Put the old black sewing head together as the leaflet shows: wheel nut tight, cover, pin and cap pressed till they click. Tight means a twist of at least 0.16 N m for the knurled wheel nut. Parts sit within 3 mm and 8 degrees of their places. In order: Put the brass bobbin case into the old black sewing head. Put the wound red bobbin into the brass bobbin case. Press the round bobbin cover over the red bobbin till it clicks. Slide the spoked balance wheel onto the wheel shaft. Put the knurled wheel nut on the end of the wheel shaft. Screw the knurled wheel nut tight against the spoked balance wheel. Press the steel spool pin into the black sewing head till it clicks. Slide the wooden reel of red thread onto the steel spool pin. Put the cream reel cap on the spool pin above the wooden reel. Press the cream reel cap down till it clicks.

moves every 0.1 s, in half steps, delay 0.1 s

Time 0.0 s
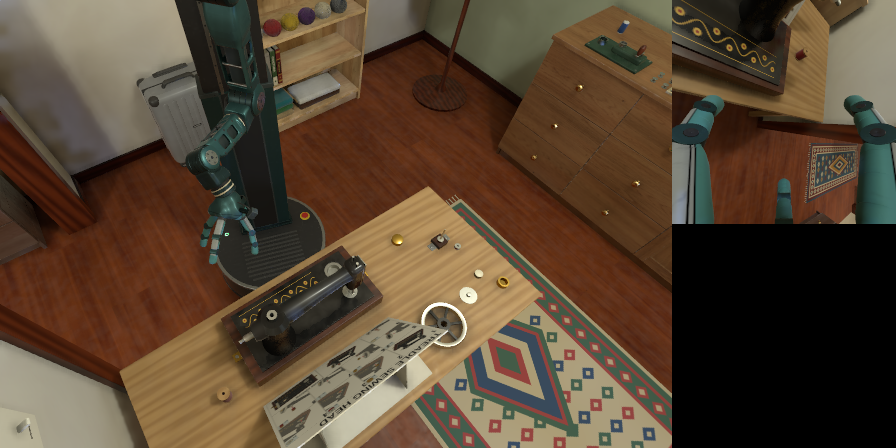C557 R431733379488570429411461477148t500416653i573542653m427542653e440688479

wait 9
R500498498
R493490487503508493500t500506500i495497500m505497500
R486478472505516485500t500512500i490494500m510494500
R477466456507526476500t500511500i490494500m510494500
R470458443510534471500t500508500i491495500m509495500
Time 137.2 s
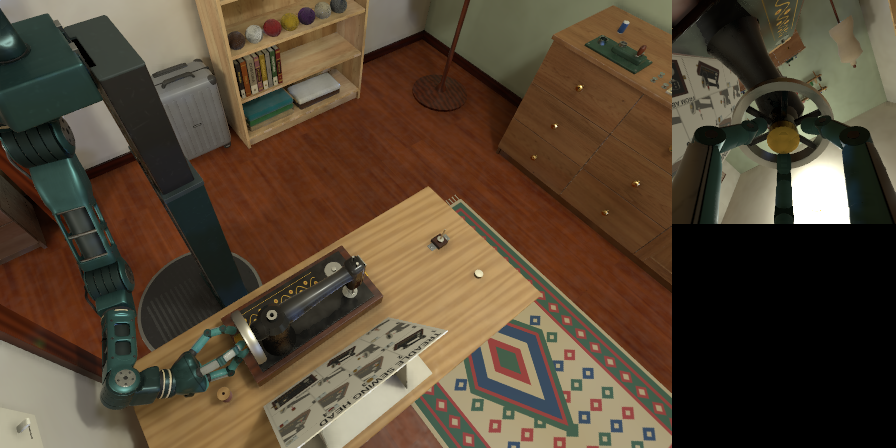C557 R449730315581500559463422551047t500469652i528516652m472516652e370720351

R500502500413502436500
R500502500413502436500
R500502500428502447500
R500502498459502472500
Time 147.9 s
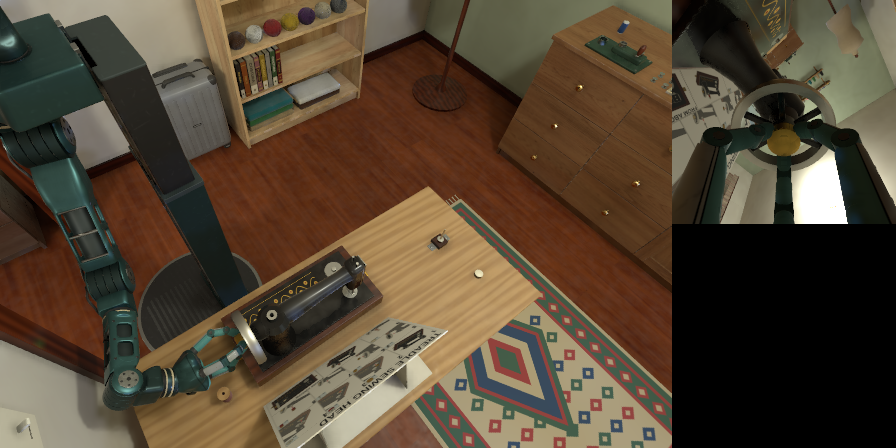C557 R449730316581499558489402515028t500479650i518510650m478513651e374713344

R496500493575500558500i461478466m544474462
R495506497561498547500
R493498497552498536500i458476464m541476464
R492496500548500535500
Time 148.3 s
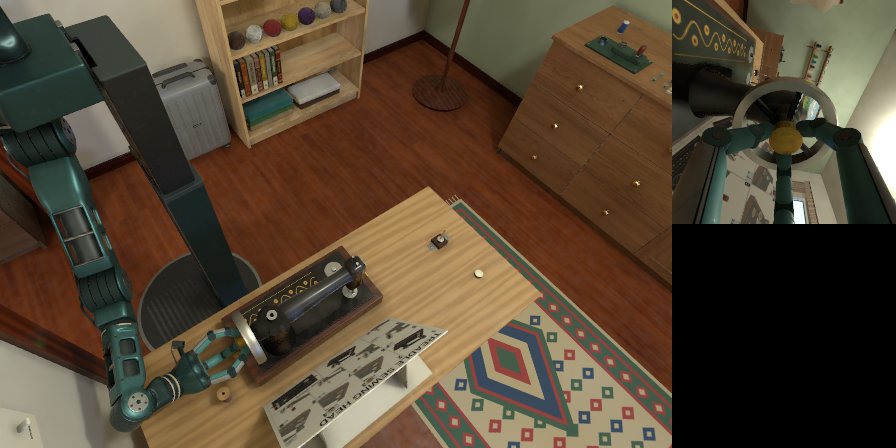C557 R450730316581499558522407469029t500479650i521512651m480511651e380701334

R493498497534500528500t500531480i458476462
hold
Ri460477464m543475463
hold
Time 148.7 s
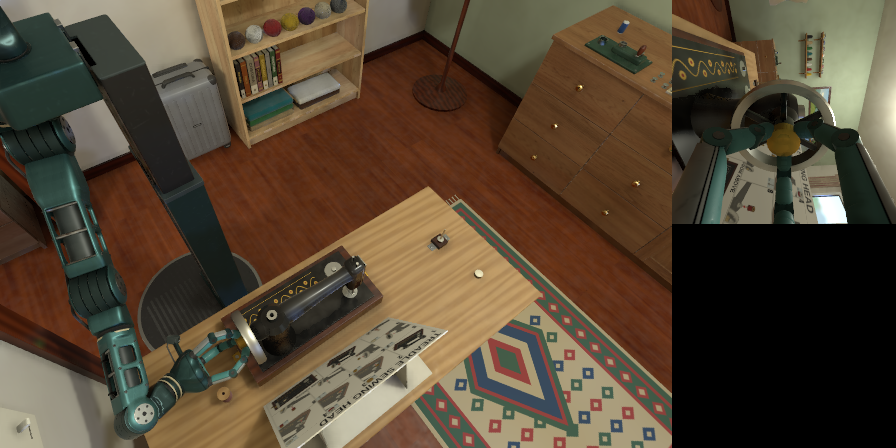C557 R449730316581499559532417455029t500478650i519511651m479512651e382694330

Rt500528484i464480471m538478470
Rt500512495i483490491m519489491
Rt500499500i500500501m501500500
R495502495505502505500i501500500m499500500
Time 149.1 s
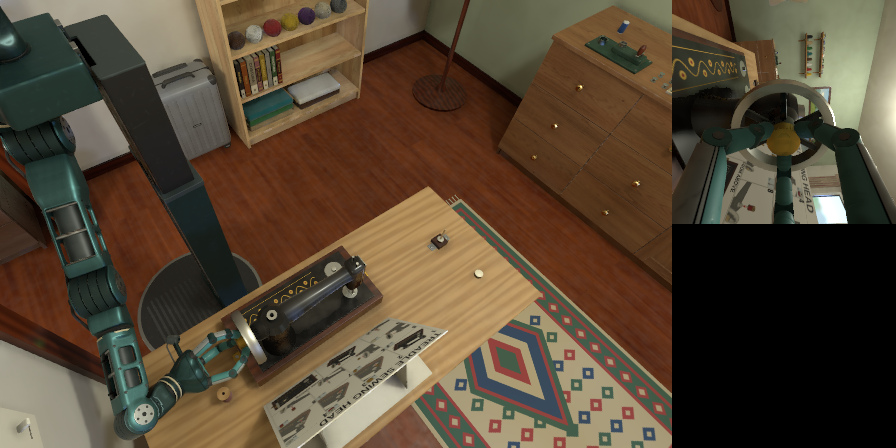C557 R449730316581499558532417454032t500476651i520512652m478512652e382693330

R495504497503500504500t500500499i500500499m499501500
R496502499496500499500t500499499i500500499m498501500
R498498500486500491500t500496500i501501499m497502500
R498500502467500476500t500493501i505503499m495503500
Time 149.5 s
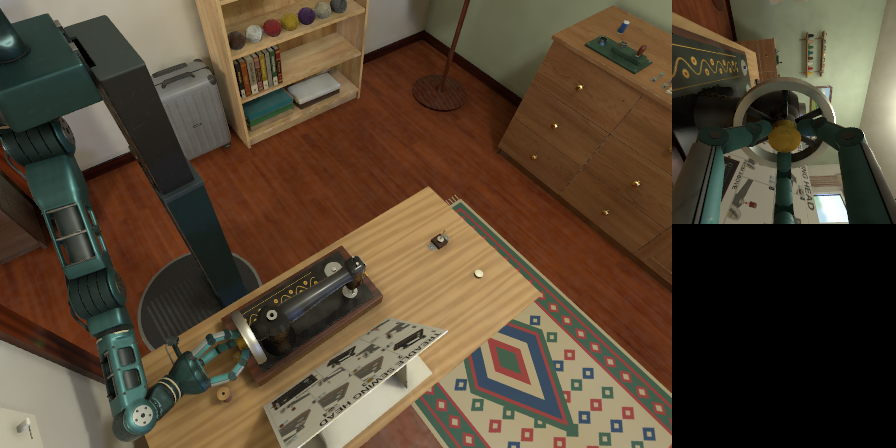C557 R449730315582500558530415457038t500474650i524514652m476514652e380697332

R500500500447500462500i506504500
R495500497445500460500t500496501i504502500
R482498490466500474500t500498501i502501501
R471498479486502491500
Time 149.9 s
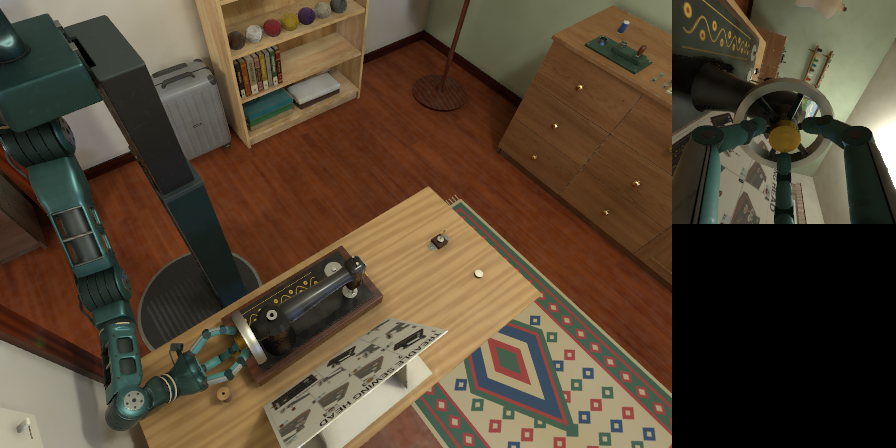C557 R447730314581500558508401488049t500467652i529517652m472516652e376708339

R472494473490504500500
R484480473480504502500
R508456470462504504500
R532434467442502508500
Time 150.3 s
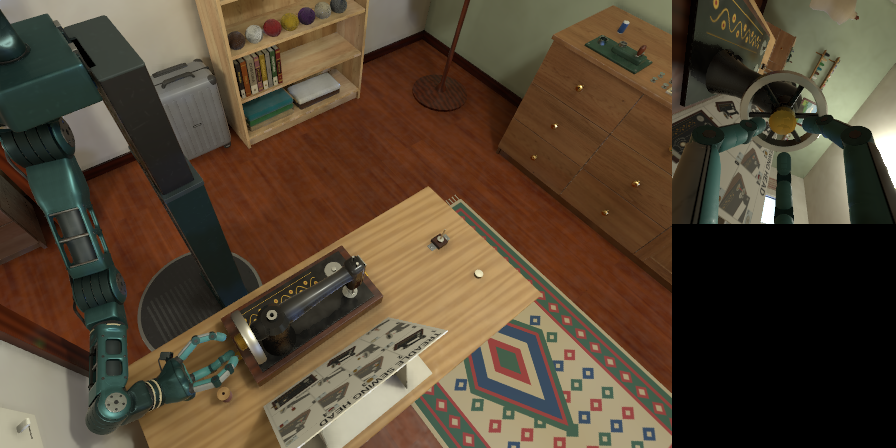C557 R444726308583510555509400504050t500467652i529517653m472516652e374708338

R552416467425498511500
R561410469415494511500
R567410476409486513500
R566412484406480517500
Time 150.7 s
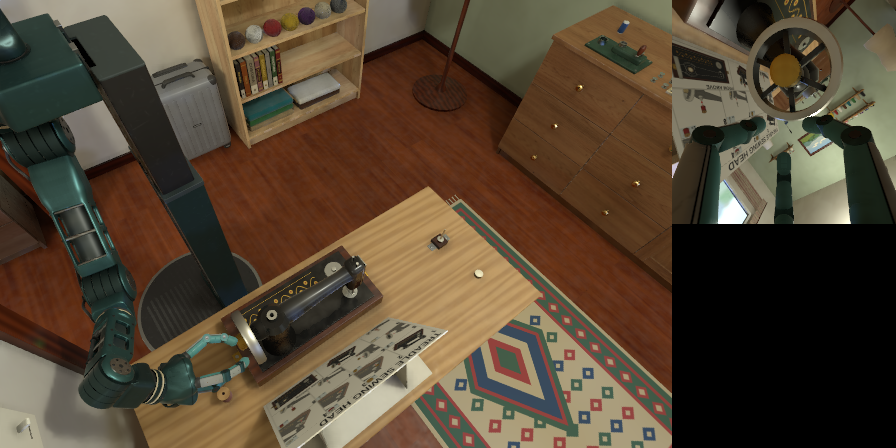C557 R456709302578546542515421559050t500467652i529517653m472516652e385701337

R564414495406474519500
R559422508408470521500
R547434529411464524500
R527448552416460528500
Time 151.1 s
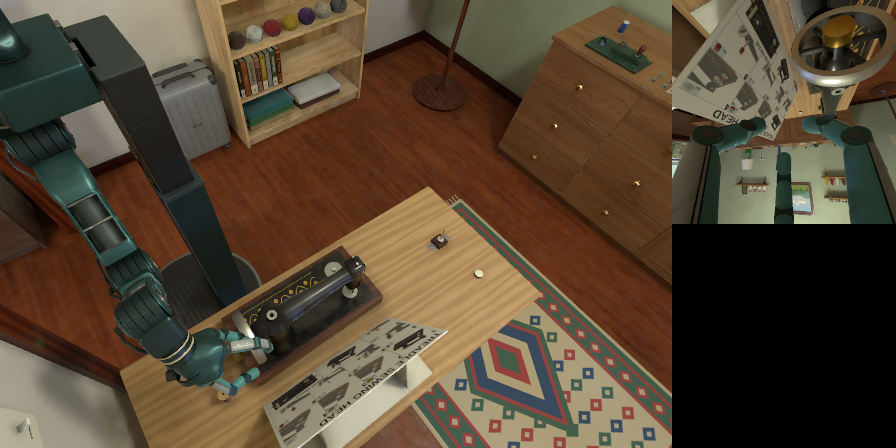C557 R468694302561577516505477597050t500467652i529517653m472516652e402693343

R499470574421458531500
R477490584429460531500
R462502583440466527500
R458506572454470524500
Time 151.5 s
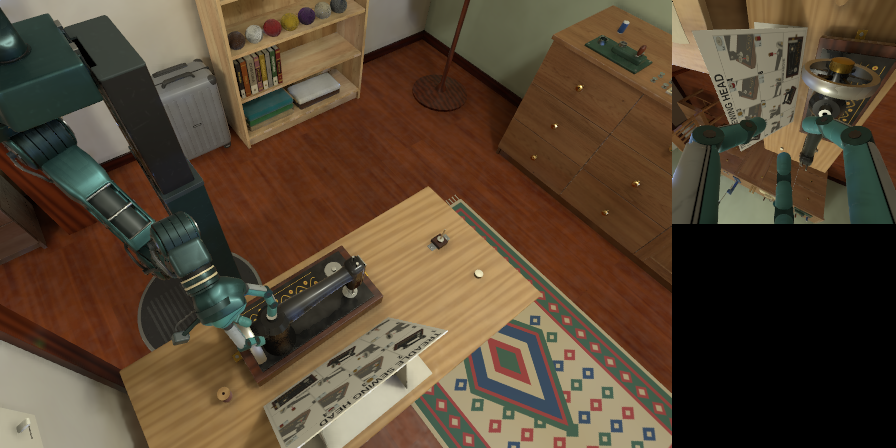C557 R464690318543589486477526594050t500467652i529517653m472516652e408701360

R462506555469478519500
R471506539480486514500
R484504520
R495502505498498502500
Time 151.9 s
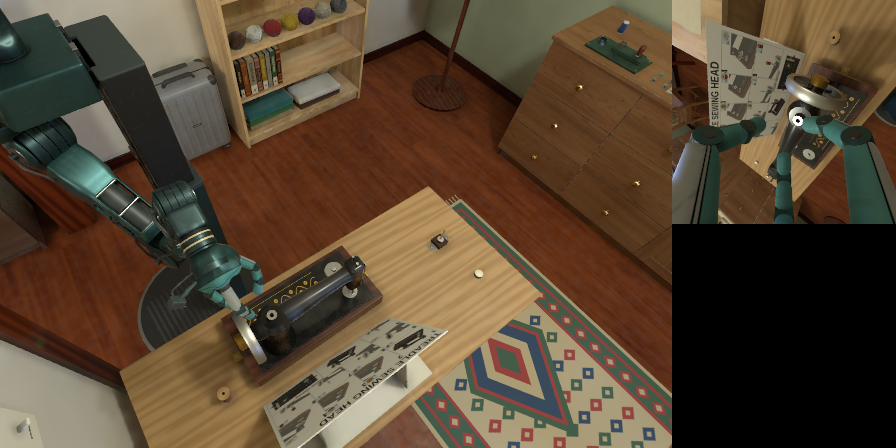C557 R458691326537590475464539585050t500467652i529517653m472516652e408707367

hold
hold
hold
hold
B496500499
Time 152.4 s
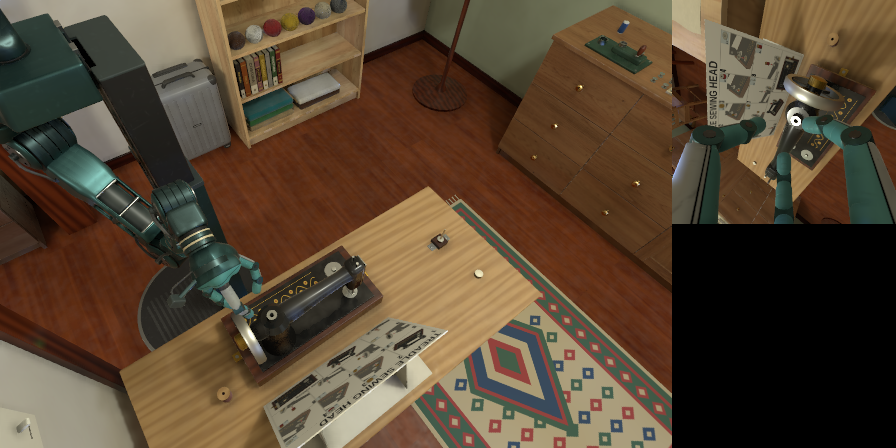C557 R458691326537590475463538585050t500467652i529517653m472516652e407707367

B488500497
B477500494
B466500492
B456500489
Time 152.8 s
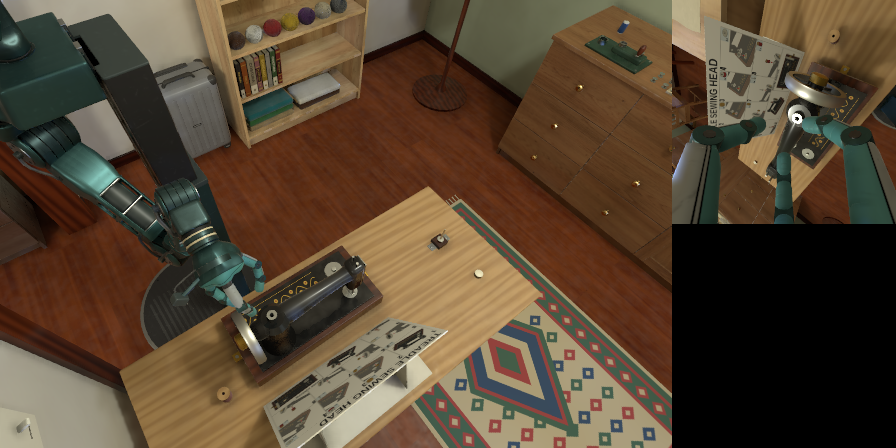C557 R461691328537590475464538585050t500467652i529517653m472516652e414707372

B447501487
B440501484
B434501485
B431501485
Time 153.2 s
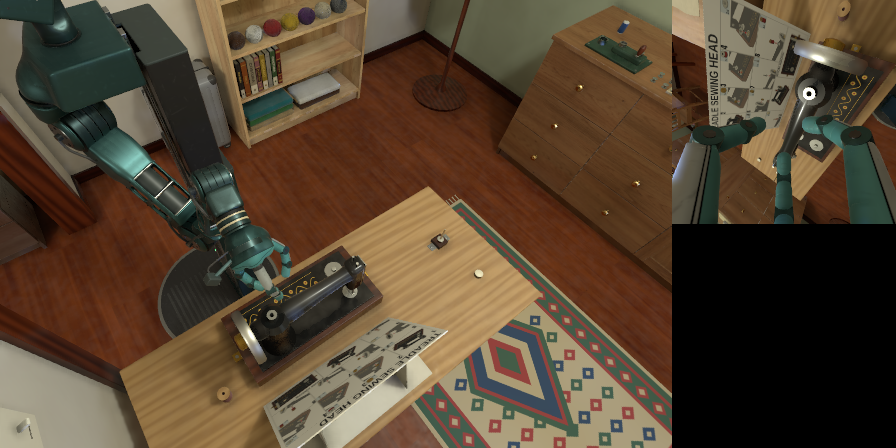C557 R477691339536590474468538587050t500467652i529517653m472516652e431706384

B429501483
B430501483
B433501484
B436501485
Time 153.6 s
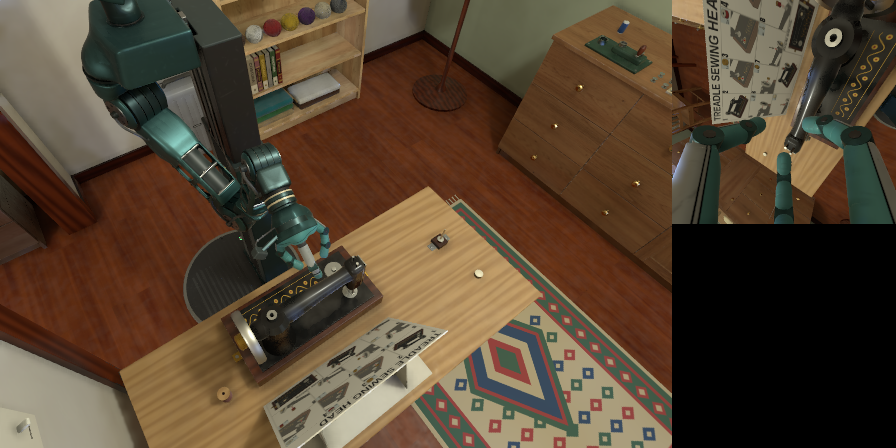C557 R497691351534590472472538588050t500467652i529517653m472516652e453706398

B443501487
B450501489
B459501491
B469500493
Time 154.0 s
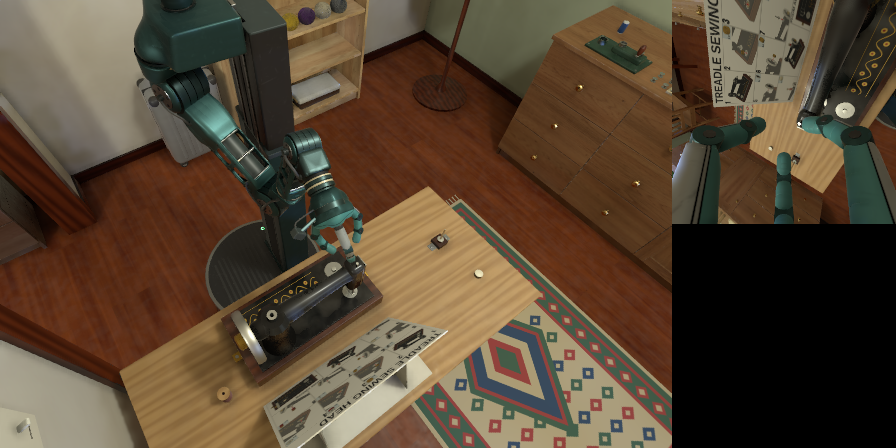C557 R514691360533590471475538589050t500467652i529517653m472516652e470706408

B480500496
B490500499
B492500507
B484500522
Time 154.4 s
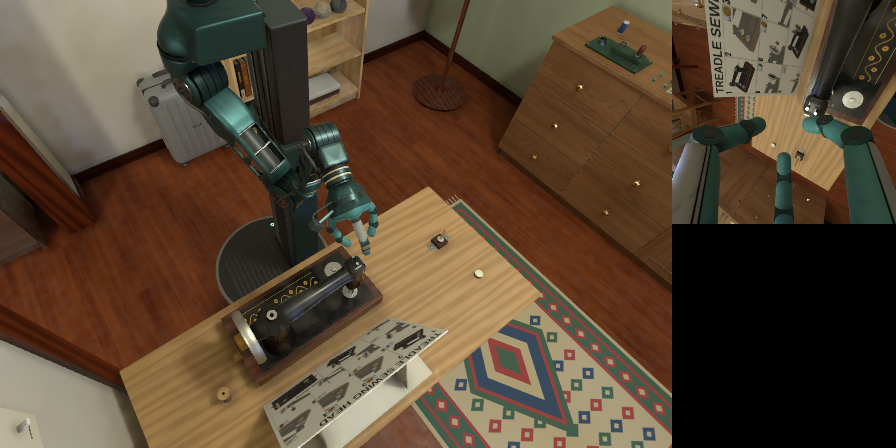C557 R519691363533590470476538589050t500467652i529517653m472516652e475707411

R500500502 B471499541
R518504510 B459498556
B452497566
B447497570
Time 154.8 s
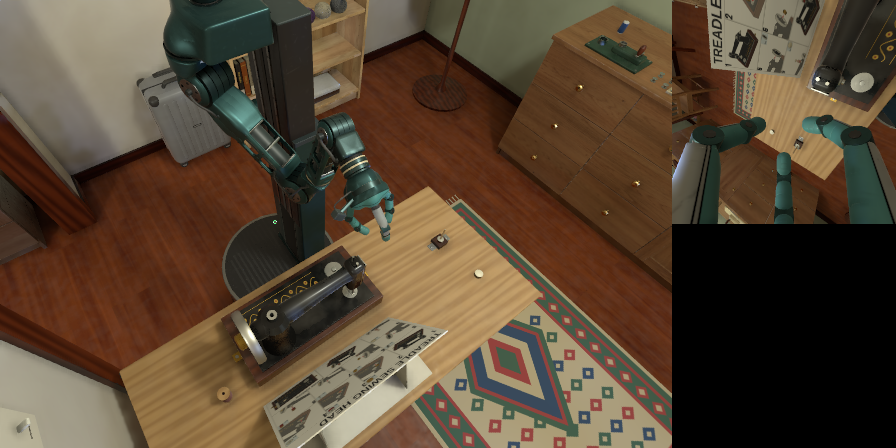C557 R541691380537590475465538586050t500467652i529517653m472516652e494706425

R492498500 B449497569
R485496495 B454497563
B462498555
B471498541
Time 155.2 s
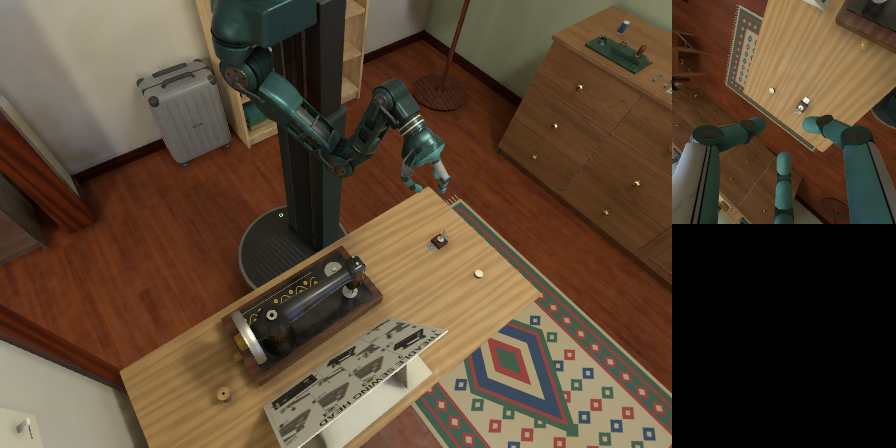C557 R570691413540590482450538577050t500467652i529517653m472516652e516706447

R502502500 B483499522
R495500495
hold
hold
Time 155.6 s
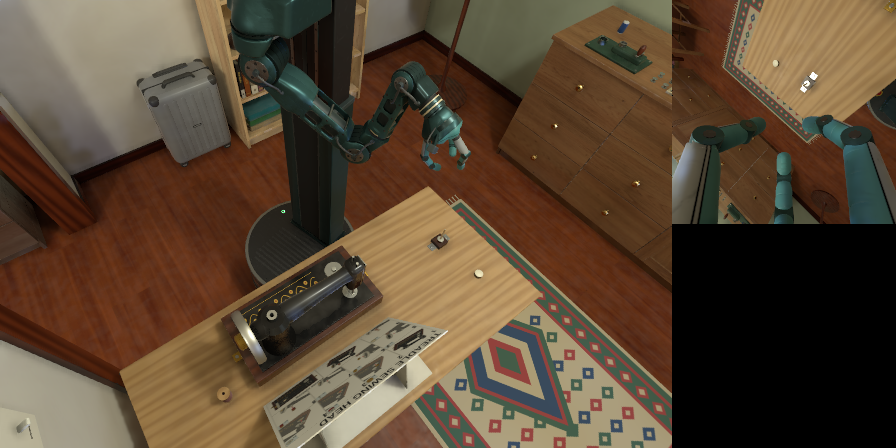C557 R579691424541590484445538574050t500467652i529517653m472516652e520707452

hold
hold
hold
hold
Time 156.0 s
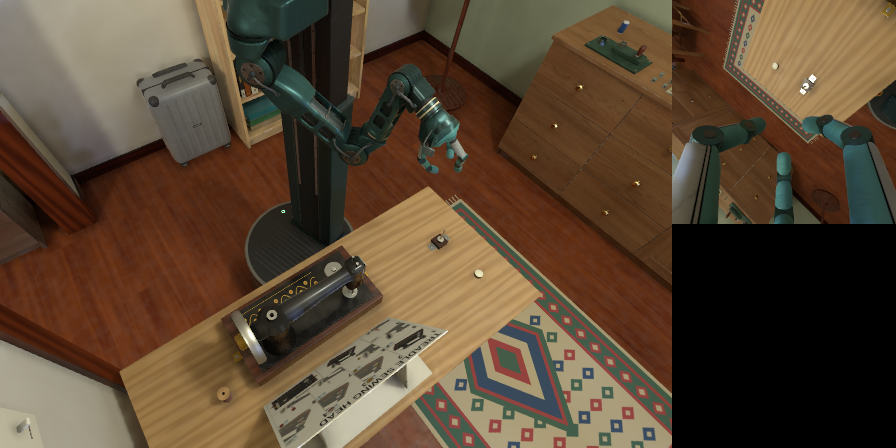C557 R578691423541590484445538574050t500467652i529517653m472516652e519707452

hold
hold
hold
R506518499500498502500t500502500i497498500m502499500
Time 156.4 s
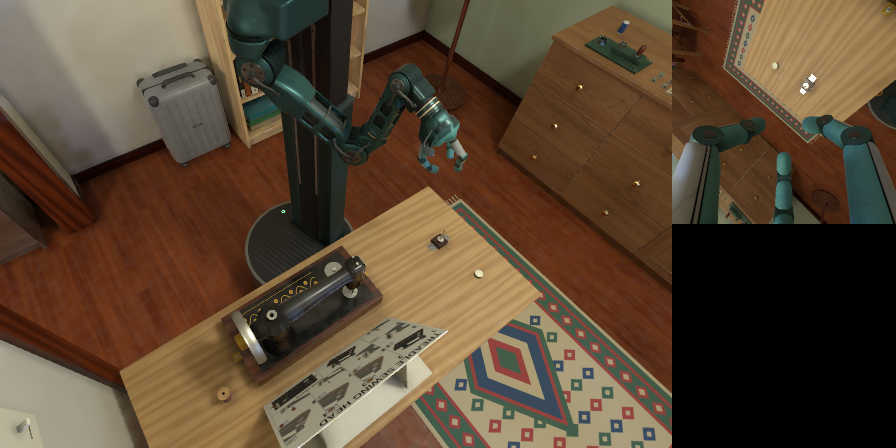C557 R578691423541590484445538574050t500467652i529517653m472516652e519707452

R509538496t500508500i493496500m506496500
R513562491498496502500t500511500i489494500m509495500
R516576489496494501500t500511500i490494500m510494500
R520592488496492499500t500504498i493496497m506497498
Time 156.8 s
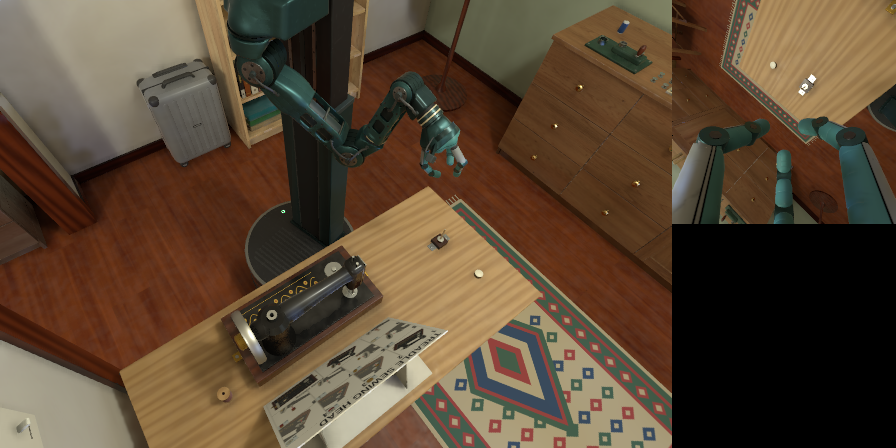C557 R580700422540590485443538573032t500476652i521512653m478513652e513713453

R522602487493492497500t500517492i478487487m521488488
R521608485493492497500t500502501i499499501m502499501
R521606485496492499500t500509497i489494495m511494495
R523606485497492507500t500493504i509505505m492504505
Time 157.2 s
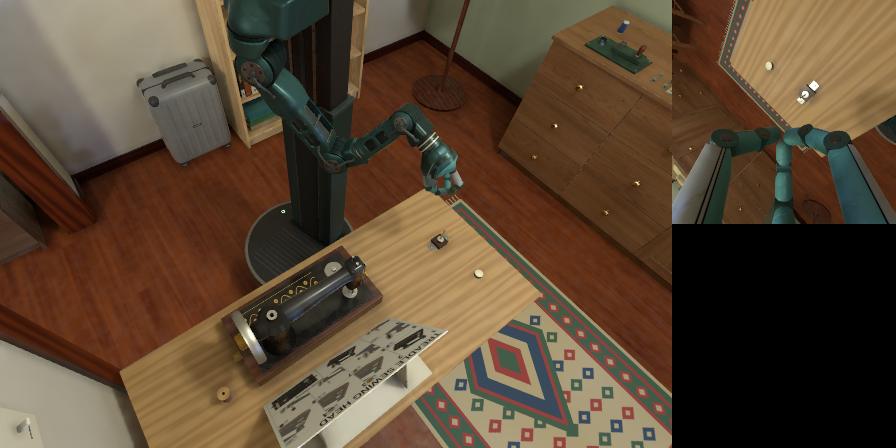C557 R585721419542589484439541568008t500486650i509505649m490506649e502722455

R526604487500490512500t500495503
R524596487504492520500t500494503
R520584488506494521500i504502502m497502502
R516564491506496517500
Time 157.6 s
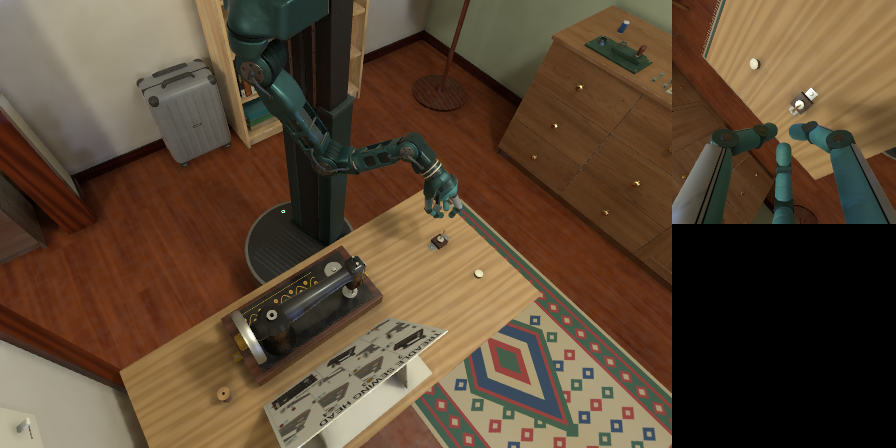C557 R589742416533594487431533565019t500482652i515509652m484509652e502722453

R511548494502496512500
R505524497
R502508498
hold
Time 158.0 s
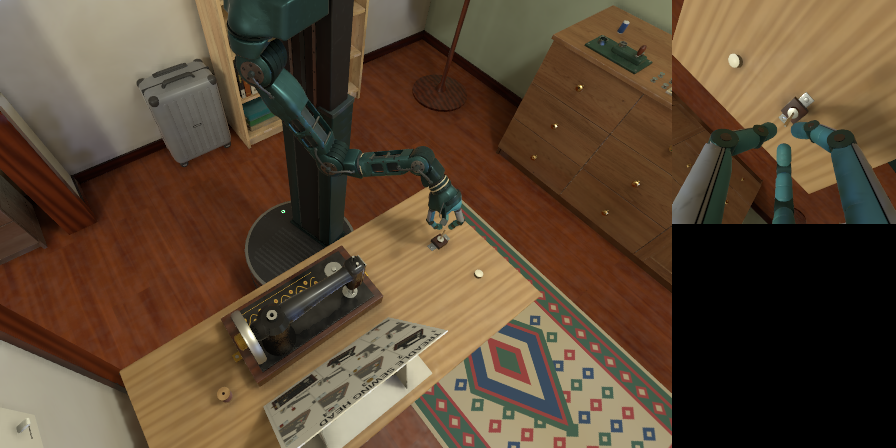C557 R591751415526596490427526564021t500481652i516509652m484509653e504720452

R500500500
R500502500500500502500
R504506499504500511500
R510512498509500523500
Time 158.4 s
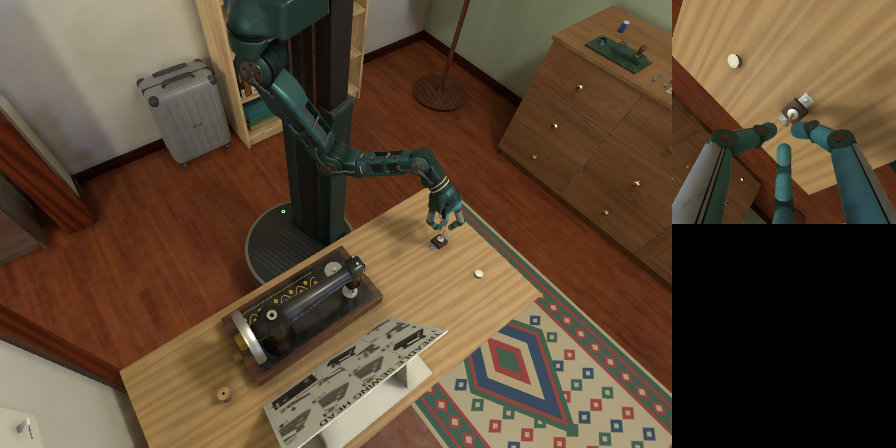C557 R591752415523597491427523564021t500481652i516509652m484509653e505719452

R514518497513500532500
R513528495514500536500
R507540496509500525500
R502552500504500511500
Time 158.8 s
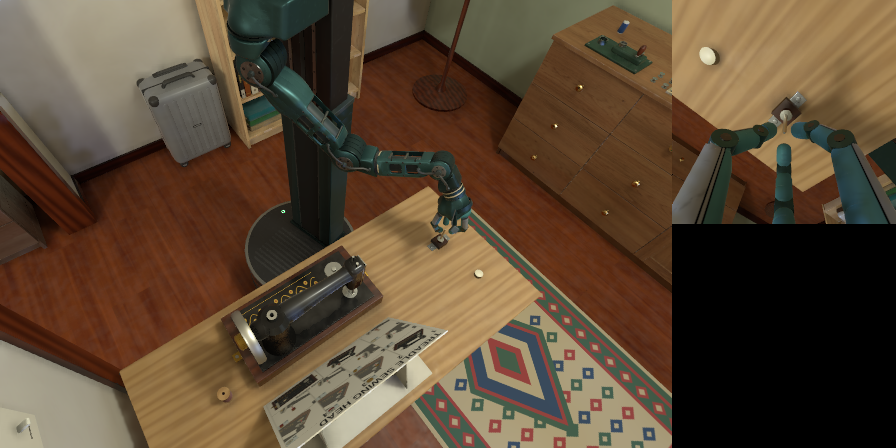C557 R593758415502600499424502565021t500481652i516509652m484509653e517708448

R498558500
R500550500
R500540500
R500528500
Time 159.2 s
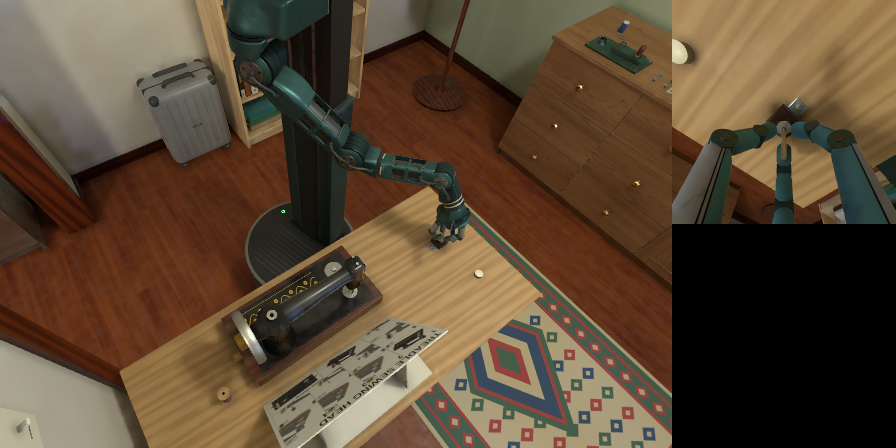C557 R593768415500600500424500565021t500481652i516509652m484509653e517708448

R500514500
hold
hold
hold
hold
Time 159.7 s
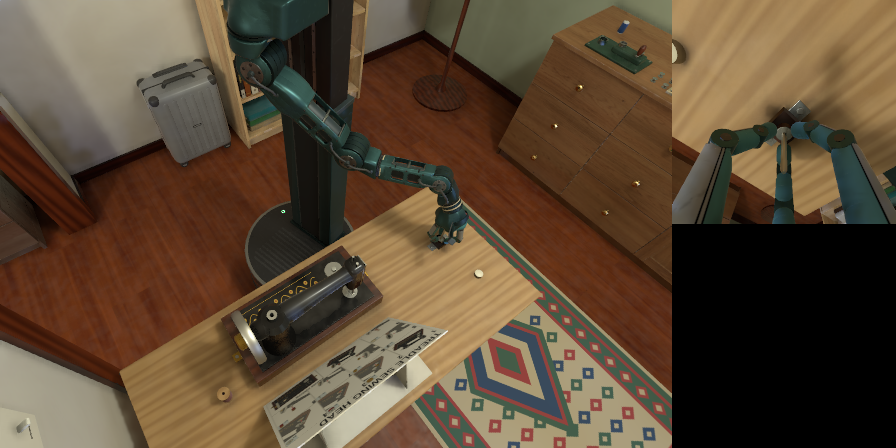C557 R593770415500600500424500565021t500481652i516509652m484509653e517708448

hold
R500500498
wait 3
Rt500505500i496498500m505497500
hold
Rt500505500i496497500m505497500
